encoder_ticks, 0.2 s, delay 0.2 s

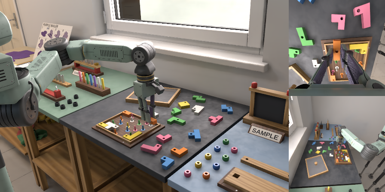R joints -41 101 86 113 78 89 22, 659 -127 73, 1 0 -100, -100 8 -1, 20. Torso joints 604. Base. Camera -33 -834 590, 63 66 -40, 70 -71 -8
1577,3201,3024,3336,2939,3060,2303,20,604,0,0,2048

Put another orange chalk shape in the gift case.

1386,3200,2981,3530,2915,3054,2257,15,604,0,0,2048
